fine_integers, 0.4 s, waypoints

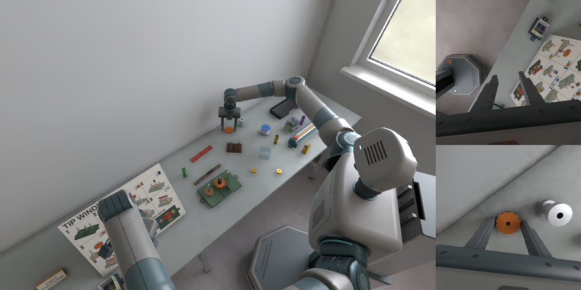R 645 -497 14, 0 0 -100, -95 -31 0, 64. L 640 337 311, -1 0 -100, 99 16 -1, 50. Base. Camera 337 460 1077, 24 -59 -77, -93 -36 -1
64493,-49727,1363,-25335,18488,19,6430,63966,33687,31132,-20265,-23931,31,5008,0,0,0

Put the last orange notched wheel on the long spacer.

64519,-49711,3172,-25336,18491,45,5070,63976,33680,31131,-20262,-23929,29,5008,1,8,-1
